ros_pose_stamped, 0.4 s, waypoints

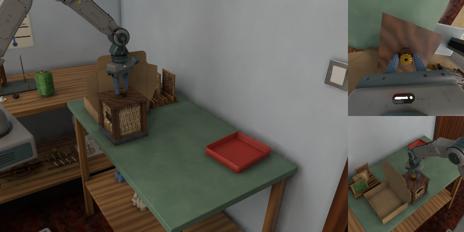R 576 -38 215, 1 0 -100, -97 -26 -1, 42. Base. Camera -103 -1062 720, 62 64 -46, 73 -68 3
pose: {position: {x: 0.5755, y: -0.0383, z: 0.2148}, orientation: {x: -0.793, y: 0.610, z: -0.002, w: 0.004}}
gripper: {position: 0.0419}
base: {forward: 0.0000, left: 0.0000, turn_left: 0.000}

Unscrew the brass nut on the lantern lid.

pose: {position: {x: 0.5758, y: -0.0380, z: 0.2145}, orientation: {x: -0.794, y: 0.609, z: -0.002, w: 0.004}}
gripper: {position: 0.0001}
